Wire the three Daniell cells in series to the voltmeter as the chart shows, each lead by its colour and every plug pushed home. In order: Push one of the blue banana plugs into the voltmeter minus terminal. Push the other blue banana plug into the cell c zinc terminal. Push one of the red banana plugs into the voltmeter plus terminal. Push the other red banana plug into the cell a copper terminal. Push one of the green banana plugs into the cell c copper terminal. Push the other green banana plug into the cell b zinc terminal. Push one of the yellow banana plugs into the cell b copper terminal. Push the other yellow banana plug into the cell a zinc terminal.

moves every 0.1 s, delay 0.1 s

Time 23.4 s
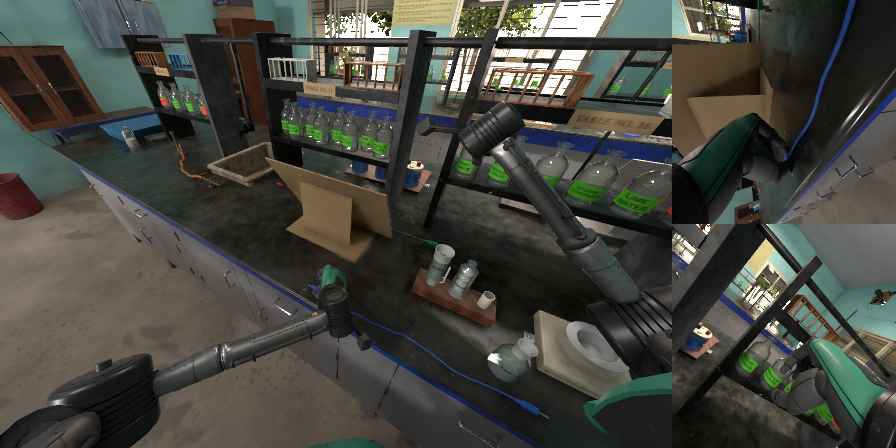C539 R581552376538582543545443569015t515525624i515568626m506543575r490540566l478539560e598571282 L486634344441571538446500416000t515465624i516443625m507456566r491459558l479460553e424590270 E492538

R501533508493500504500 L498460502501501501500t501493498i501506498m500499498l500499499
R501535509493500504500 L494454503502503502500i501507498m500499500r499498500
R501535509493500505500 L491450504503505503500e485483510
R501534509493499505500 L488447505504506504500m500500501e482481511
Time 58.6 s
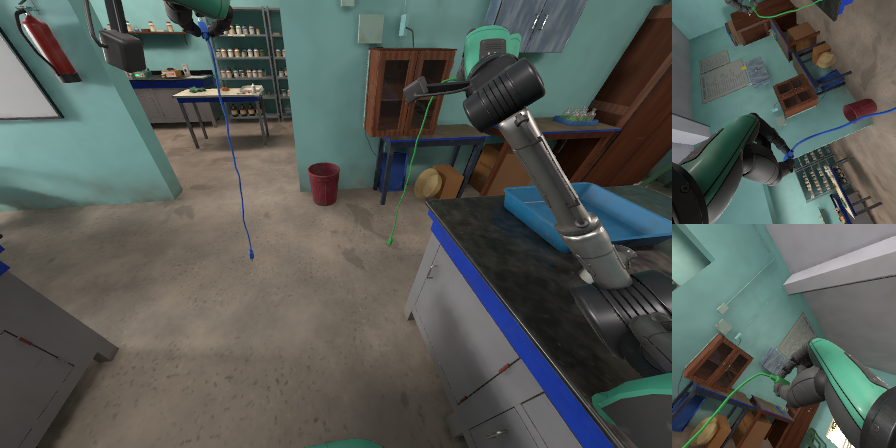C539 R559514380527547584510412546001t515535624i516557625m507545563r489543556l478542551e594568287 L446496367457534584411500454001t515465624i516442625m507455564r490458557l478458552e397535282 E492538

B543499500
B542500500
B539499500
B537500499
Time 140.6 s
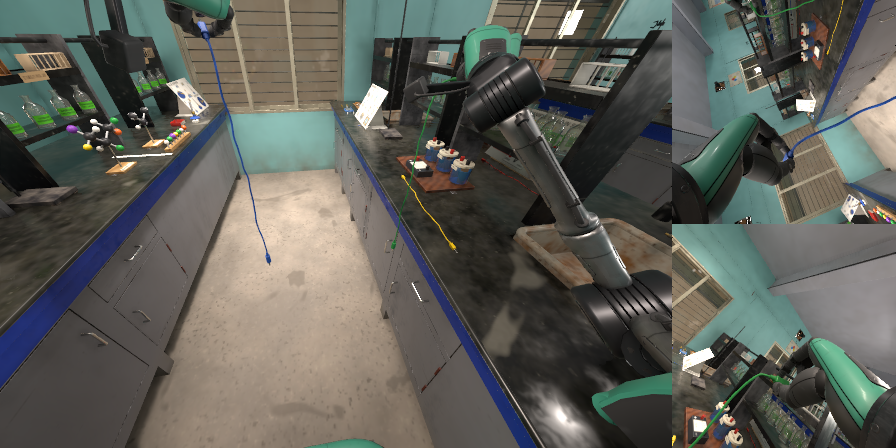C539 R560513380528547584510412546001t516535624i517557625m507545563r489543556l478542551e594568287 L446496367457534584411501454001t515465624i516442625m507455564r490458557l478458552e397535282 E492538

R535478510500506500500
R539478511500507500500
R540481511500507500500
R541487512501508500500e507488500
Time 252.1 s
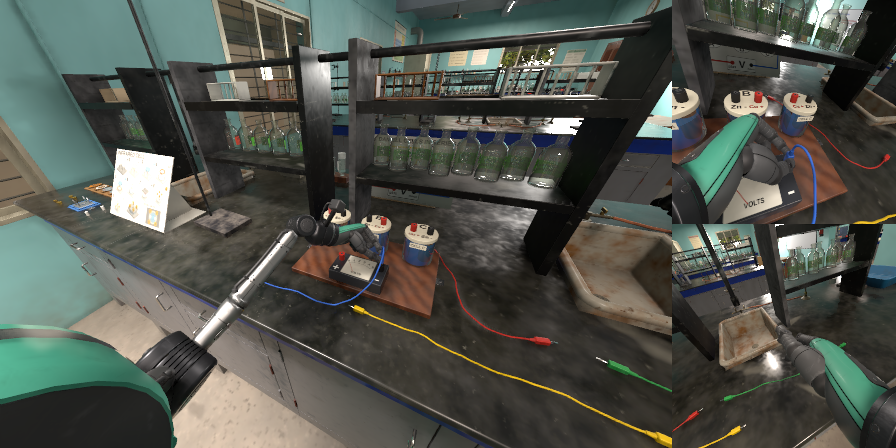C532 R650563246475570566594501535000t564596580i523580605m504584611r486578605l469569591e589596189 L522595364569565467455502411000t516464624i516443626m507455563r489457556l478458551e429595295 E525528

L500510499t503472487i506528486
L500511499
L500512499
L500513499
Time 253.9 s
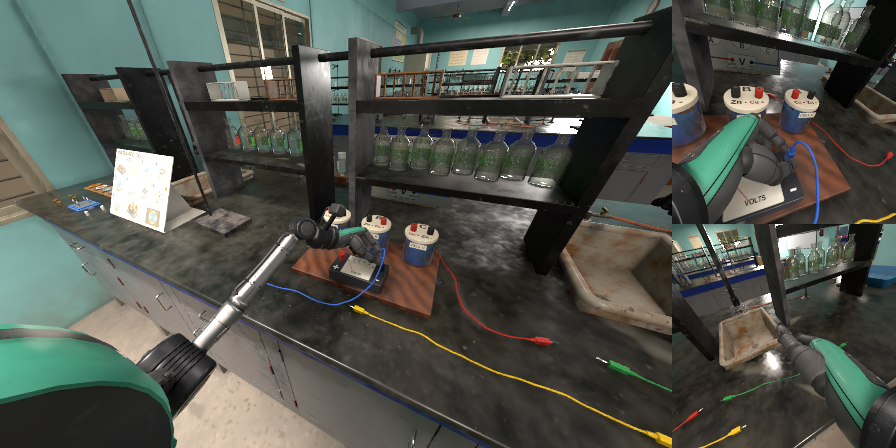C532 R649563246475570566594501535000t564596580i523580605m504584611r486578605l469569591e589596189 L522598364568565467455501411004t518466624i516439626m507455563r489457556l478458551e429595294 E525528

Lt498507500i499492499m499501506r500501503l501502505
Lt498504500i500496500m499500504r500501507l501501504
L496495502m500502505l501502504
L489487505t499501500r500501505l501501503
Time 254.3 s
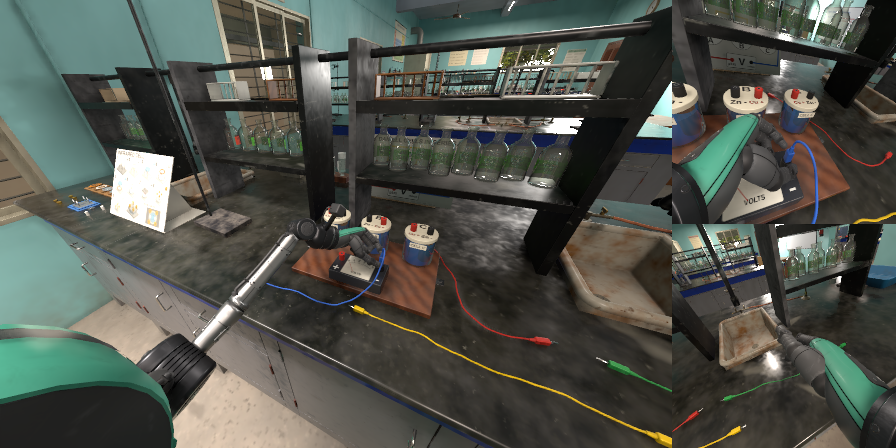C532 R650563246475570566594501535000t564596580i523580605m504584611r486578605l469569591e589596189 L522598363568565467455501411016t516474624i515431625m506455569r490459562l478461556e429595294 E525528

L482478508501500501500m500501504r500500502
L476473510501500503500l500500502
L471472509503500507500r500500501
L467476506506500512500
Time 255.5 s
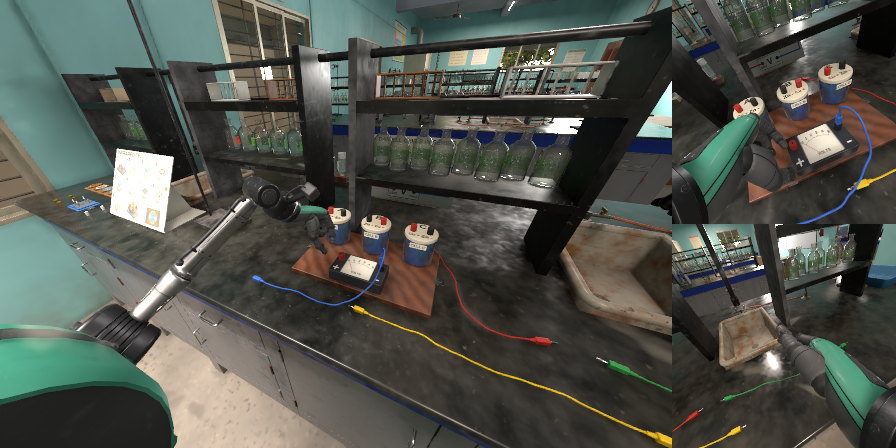C532 R649563246475570566594501535000t564596580i523580605m504584611r486578605l469569591e589596189 L488588367529595487455501411015t516474624i516431625m506457574r490460566l478461560e409580299 E525528

L470510495509500518500
L470510495509501518500
L470510496508501518500
L471510496508500518500
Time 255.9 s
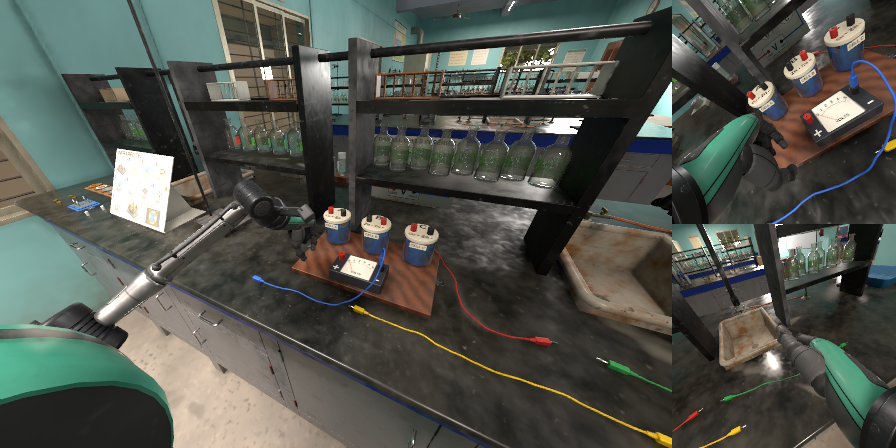C532 R650563246475570566594501535000t564596580i523580605m504584611r486578605l469569591e589596189 L475592365504600499454501411015t516474624i516431625m506457574r490460566l478461560e400575295 E525528

L471511495508500518500
L470511495508500517500
L469511495508500517500
L469512495508500518500
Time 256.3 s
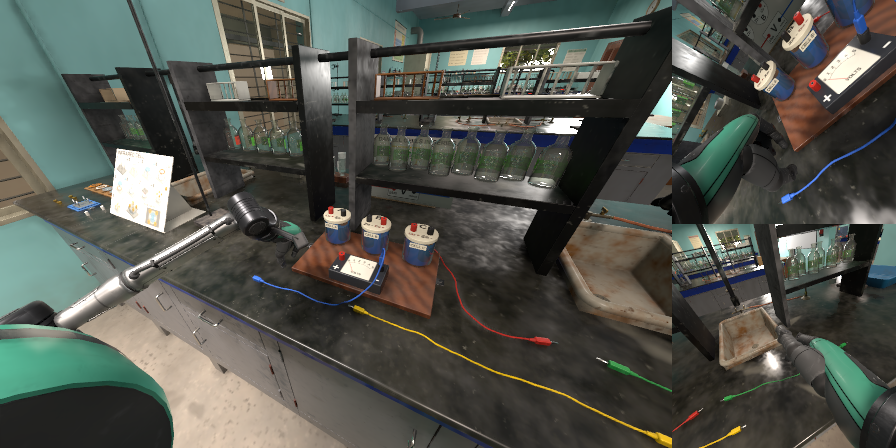C532 R649563246475570566594501535000t564596580i523580605m504584611r486578605l469569591e589596189 L462596364480597511454501411015t516474624i516431625m506457574r490460566l478461560e393569291 E525528

L470512495508500518500
L470513496508500518500
L470513497509500518500
L471515497509500517500
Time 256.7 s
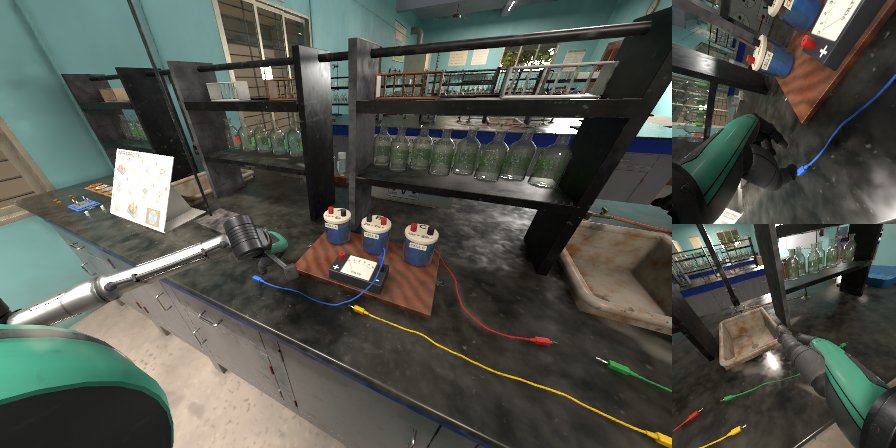C532 R650563246475570566594501535000t564596580i523580605m504584611r486578605l469569591e589596189 L448601363457587522454500411015t516474624i516431625m506457574r490460566l478461560e386560287 E525528

L475517500507500516500
L481520503506500514500
L489519506505500510500
L495518507503500507500
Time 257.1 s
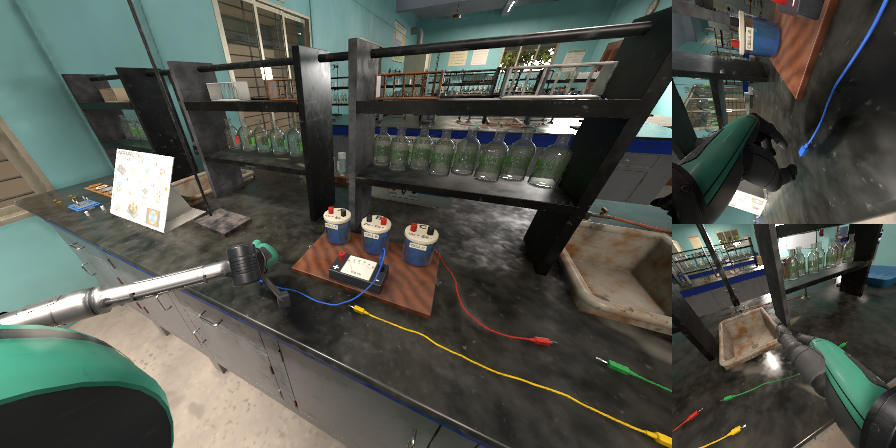C532 R650563246475570566594501535000t564596580i523580605m504584611r486578605l469569591e589596189 L439607364440574531454500411015t516474624i516431625m506457574r490460566l478461560e384557285 E525528

L499512506
hold
L501501500
hold
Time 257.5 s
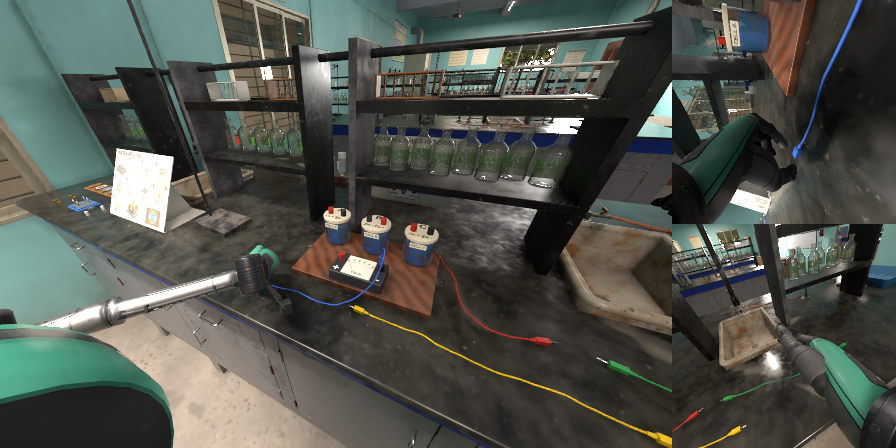C532 R649563246475570566594501535000t564596580i523580605m504584611r486578605l469569591e589596189 L438611366437571532454499411015t516474624i516431625m506457574r490460566l478461560e386563284 E525528

hold
hold
L501502500
L503503500501500500500
L504504500
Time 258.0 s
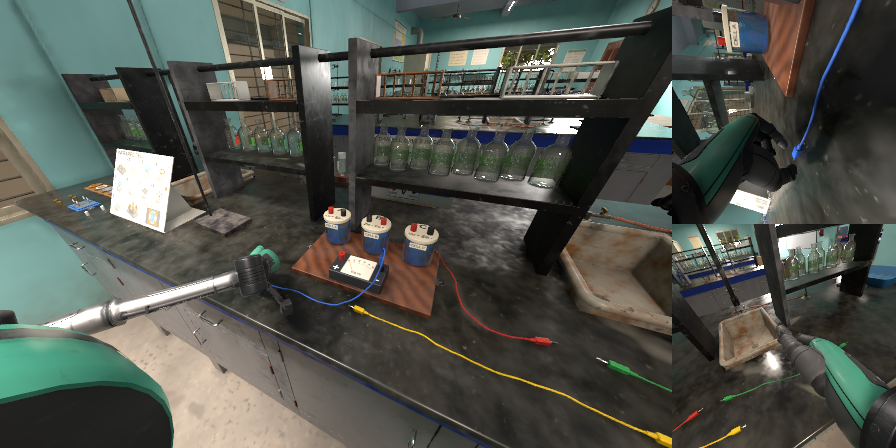C532 R650563246475570566594501535000t564596580i523580605m504584611r486578605l469569591e589596189 L438612366437571532454499411015t516474624i516431625m506457574r490460566l478461560e386563284 E525528

L503504500
L503505500
L503504500500501500500
L503504500
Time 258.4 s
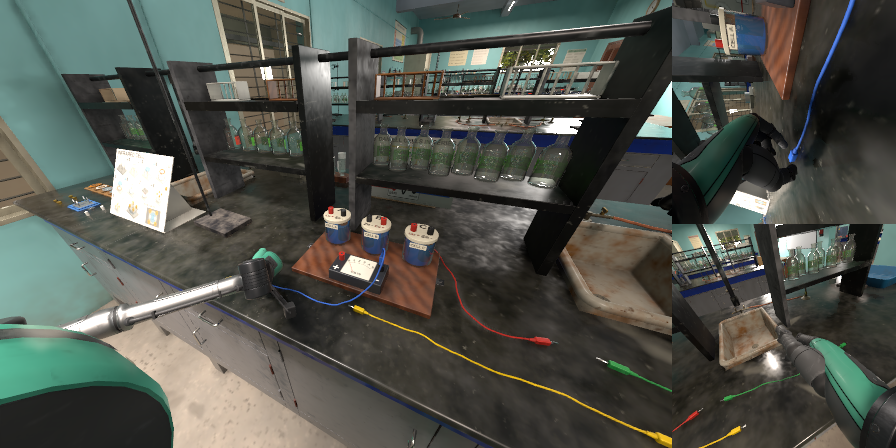C532 R650563246475570566594501535000t564596580i523580605m504584611r486578605l469569591e589596189 L440614366437571532454500411015t516474624i516431625m506457574r490460566l478461560e387566284 E525528

L502505501
L501504502
L498503503
L496502503
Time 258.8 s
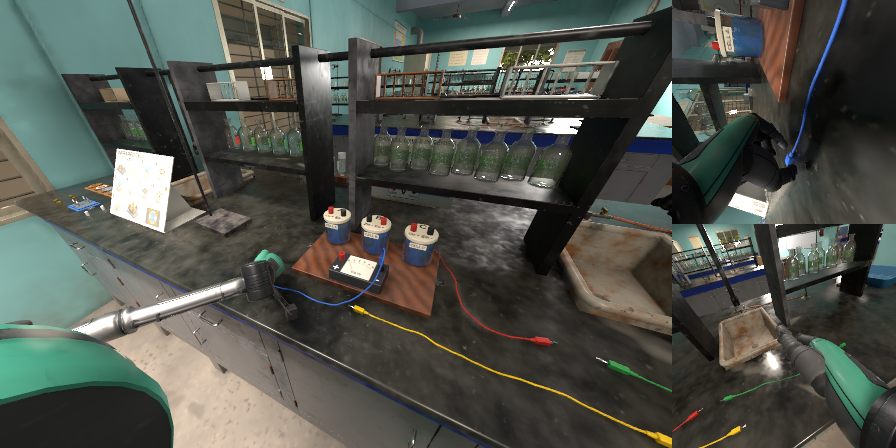C532 R650563246475570566594501535000t564596580i523580605m504584611r486578605l469569591e589596189 L440615366437571533454500411015t516474624i516431625m506457574r490460566l478461560e388568284 E525528

L495502503
L496502503
L496502503
L496502503
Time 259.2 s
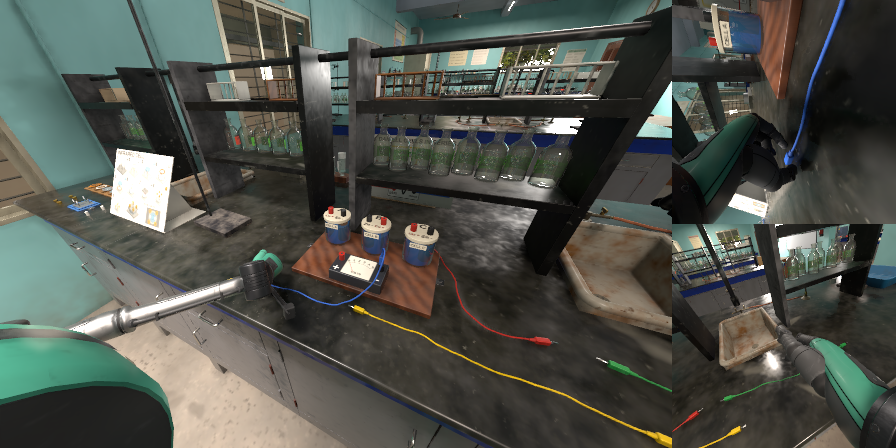C532 R650563246475570566594501535000t564596580i523580605m504584611r486578605l469569591e589596189 L439616368437571533454500411015t516474624i516431625m506457574r490460566l478461560e388568284 E525528

L496502503
L496502503
L500500500t500496499i500504499r500500499l501500499
Lt501492498i501508498m500500497r500500497l501500497
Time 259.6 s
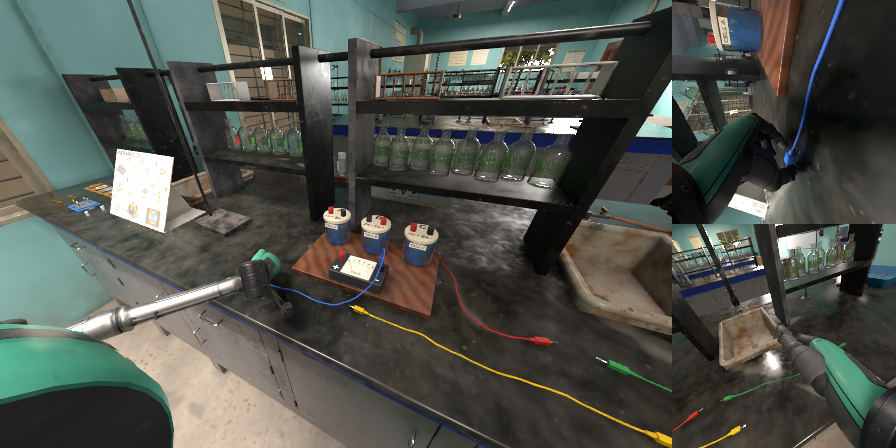C532 R649563246475570566594501535000t564596580i523580605m504584611r486578605l469569591e589596189 L437617369437570533454500411015t515474624i515431625m506457574r490460566l478461560e387567284 E525528

L502500499t501491498i501509498
Lm500500497r500500497l501500497
Lt500496500i500504500m500500497r500500497
Li500503500m500500497l501500498
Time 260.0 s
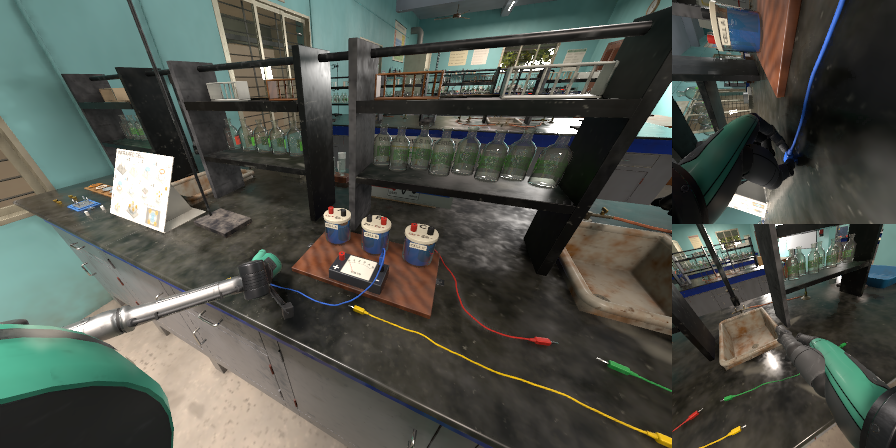C532 R649563246475570566594501535000t564596580i523580605m504584611r486578605l469569591e589596189 L438617368437571533454500411002t516466622i516440623m506457570r490460563l479461556e387567284 E525528

Lt499501501i499500501m500500497r500500497l500500498
Li499499501m500500497l500500498
Lt500500501m500499498r500499498l500499499
L500500500t500499500i500501500
Lt500498500i500502500m500499501r500498500
Lt500498500m500500501
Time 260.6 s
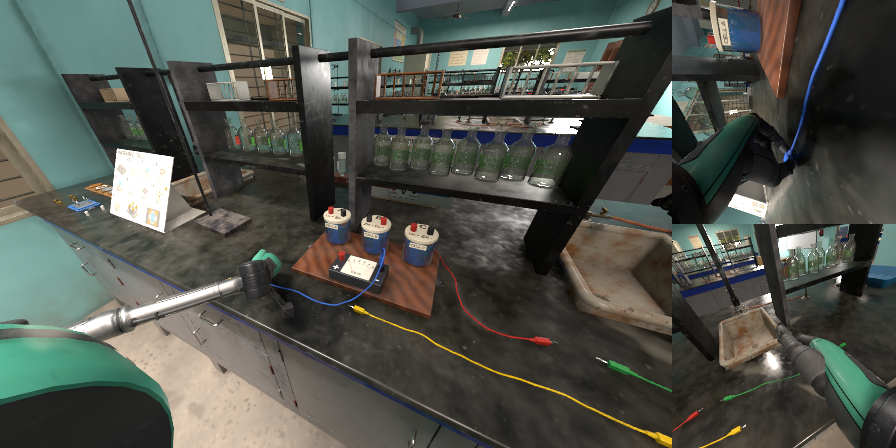C532 R650563246475570566594501535000t564596580i523580605m504584611r486578605l469569591e589596189 L438617369437571533454500411003t515466623i516440625m507456565r490459559l479460554e387567284 E525528

Lt500498500
Lt500497499i500503499
L502495498500500499500t500496499i501504499
L507484493499500497500i501505499m500500499r500500499
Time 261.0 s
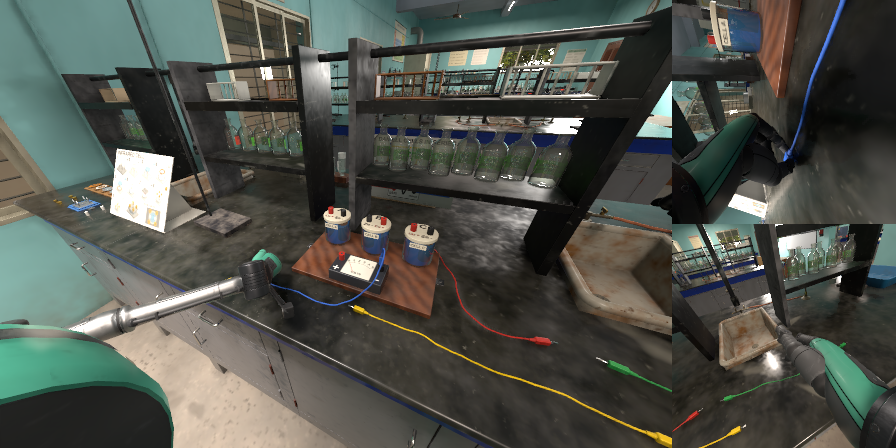C532 R650563246475570566594501535000t564596580i523580605m504584611r486578605l469569591e589596189 L438617368437571533454500411001t515465623i516440625m507456566r490458559l479460554e387568284 E525528

L513471488497500494500t500496499l500499499
L519461484495500491500r500499498
L527458484494500488500t501494499i501506498m500499499l500499499
L535458487493500486500t501492498i501507497m500499498r500499498l500500499
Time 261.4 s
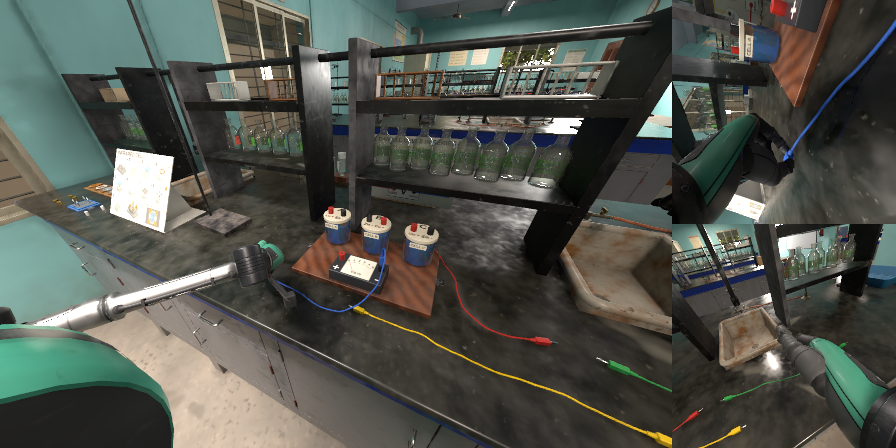C532 R650563246475570566594501535000t564596580i523580605m504584611r486578605l469569591e589596189 L444605363444578530453501412001t515465623i516441625m507456565r490458558l478459553e386563285 E525528

L542462491492499485500t501491497i501509497l500500499
L546467494491499484500t501489497i501510497l500500499
L549471496491500484500t502488496i502511496m500500499
L551472497492500483500t501493498i501507498r499500499
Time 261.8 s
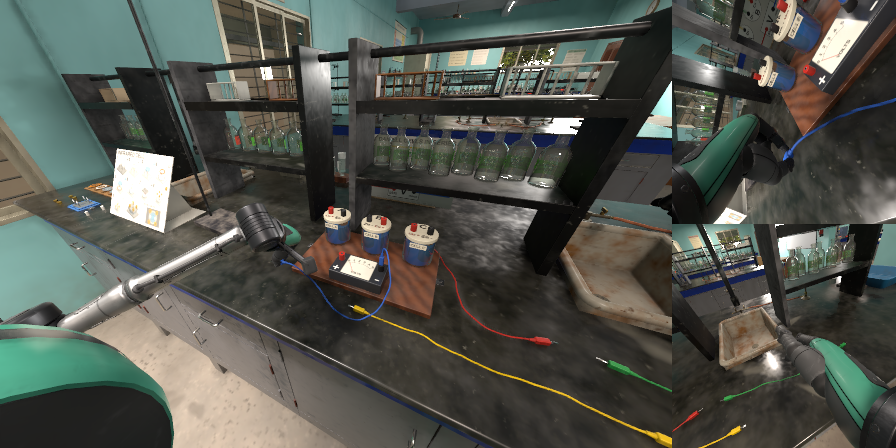C532 R650563246475571566594501534000t564596580i523580605m504584611r486578605l469569591e589596189 L462591359462590520454500411000t515464624i516441625m507455564r490457557l478459551e394570291 E525528

L552474499492500483500t501497499i501504499
L552475501492500483500i500504499
L551477504492500483500m500500501r500500501
L551479507492500483500t500494499i500505499l501500501
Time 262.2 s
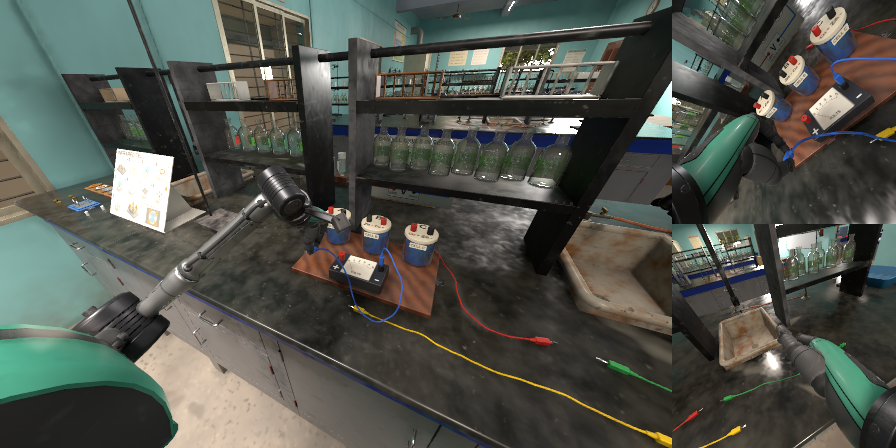C532 R649563246475571566594501534000t564596580i523580605m504584611r486578605l469569591e589596189 L484581358485598509454501411001t516464624i516441625m507455563r489457556l478459551e411578302 E525528

L552481510491500483500t501493498i501507498l501500500
L552482512492500483500t501491497i501509497r500500499
L552484514492500482500t502490497i502511496m500500499
L551486517492499482500t501489496i502512496
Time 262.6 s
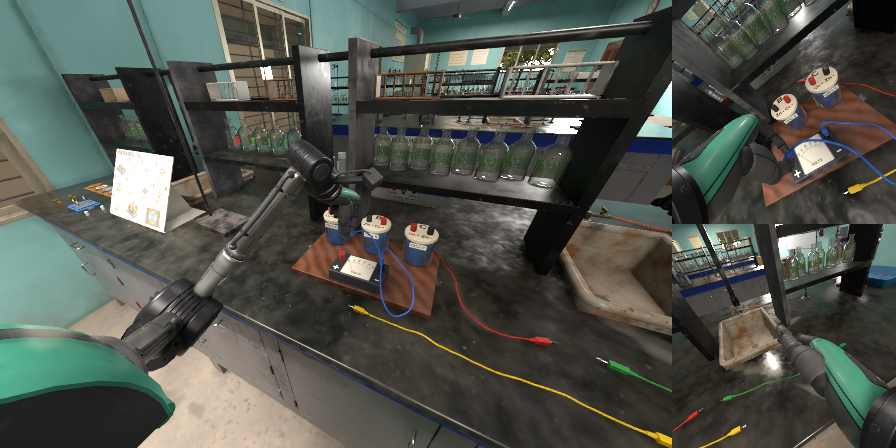C532 R649563246475571566594501534000t564596580i523580605m504584611r486578605l469569591e589596189 L506573361508600496454500411000t515464624i516441625m507455564r490457557l478459551e430579310 E525528

L550488520492499483500t501487496i502513496
L550489522493499483500i502513495
L550490524493499483500t502486495i503514495
L550491525493499483500
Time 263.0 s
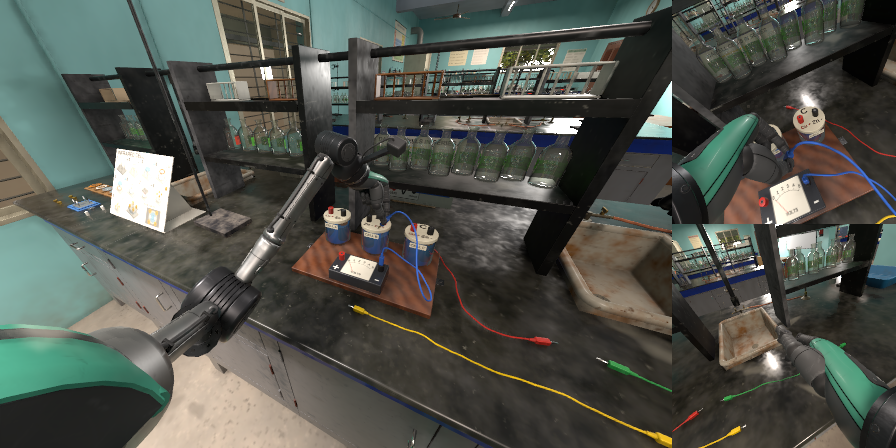C532 R649563246475571566594501534000t564596580i523580605m504584611r486578605l469569591e589596189 L528568369530594484455500411000t515464624i516442625m507455563r490457556l478459551e447576314 E525528

L549492525493499483500
L548494524493499484500e527481505
L543499524494499485500e517478507
L535505526494499486500e513478506
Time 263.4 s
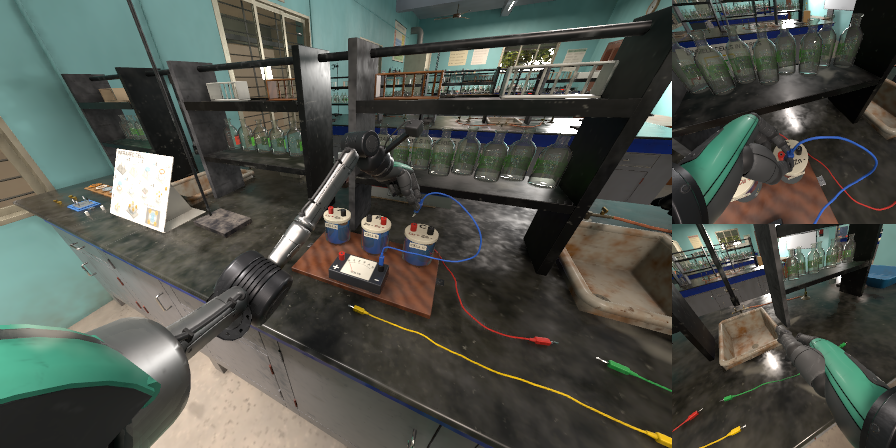C532 R649563246475571566594501534000t564596580i523580605m504584611r486578605l469569591e589596189 L549565377549583473454499411000t515463624i517442625m507455563r490457556l478459551e462569315 E525528

L524512525495498488500e513486501
L511519522497498491500
L503522517499498494500
L499520514499498496500
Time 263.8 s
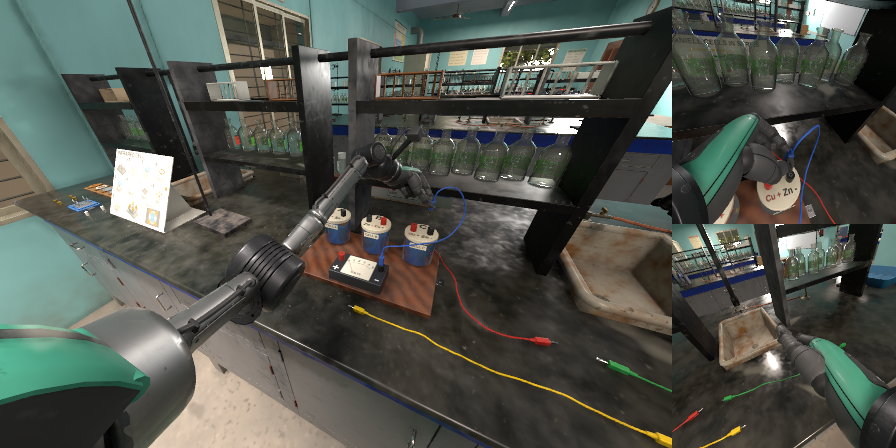C532 R649563246475570566594501534000t564596580i523580605m504584611r486578605l469569591e589596189 L558570386561573468454499411000t515463624i517442625m507455563r490457556l478459551e468562317 E525528

L499513509499499497500
L498506504t503491497i500509496r500499499
Lt502495499i499505498
L499500500m500500501r500500501
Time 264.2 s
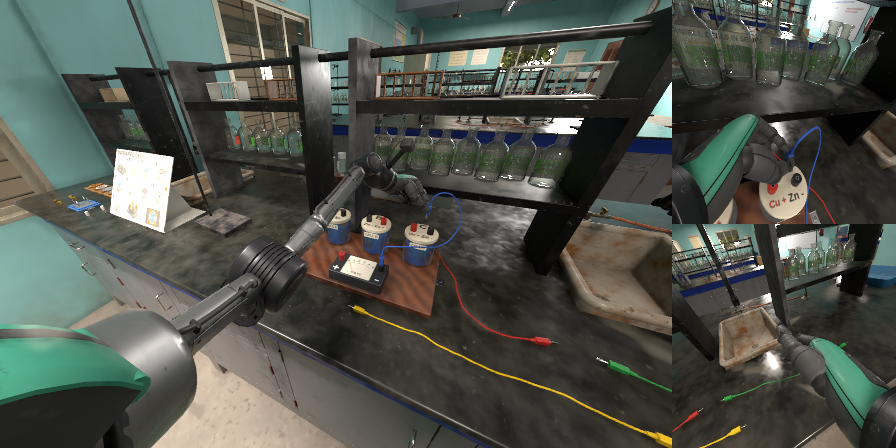C532 R649563246475570566594501535000t564596580i523580605m504584611r486578605l469569591e589596189 L558574389563571468455500411000t516463624i517441625m507455563r490457556l478459551e469563316 E525528

hold
Ll500500501
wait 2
L500500499
L501500492500500497500
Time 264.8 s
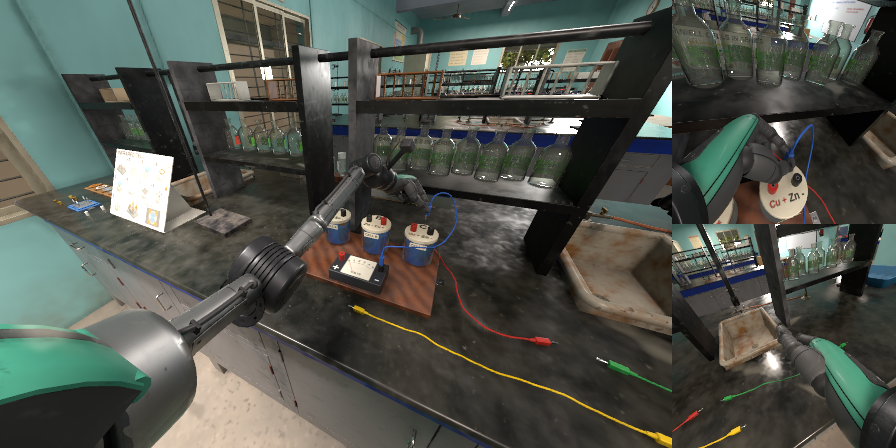C532 R650563246475570566594501535000t564596580i523580605m504584611r486578605l469569591e589596189 L558574389563571468455500411001t517464624i516441625m507455563r490457557l478459552e469563316 E525528

L503502484499500495500
L503504483499500494500
L503505486499500495500e490515496
L501504492m500500501e492507499
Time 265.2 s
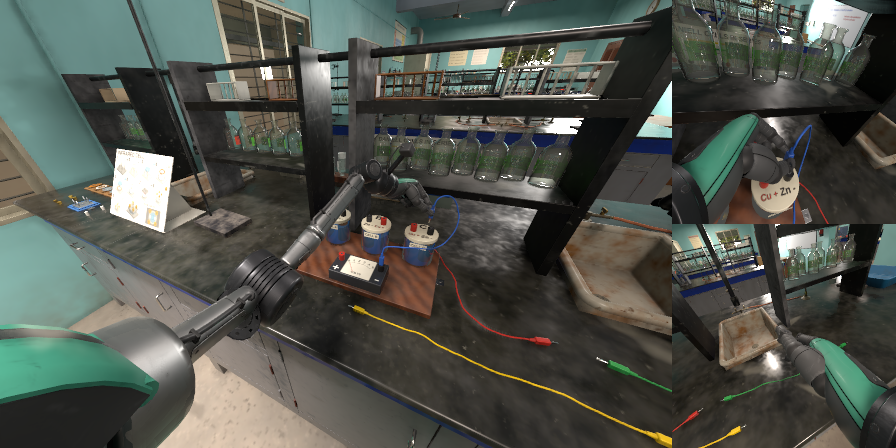C532 R650563246475570566594501535000t564596580i523580605m504584611r486578605l469569591e589596189 L559575384567567468456502410001t517464624i516441625m507455563r490457557l478459552e466569314 E525528

Lt500494498e496502500
hold
hold
L501500499
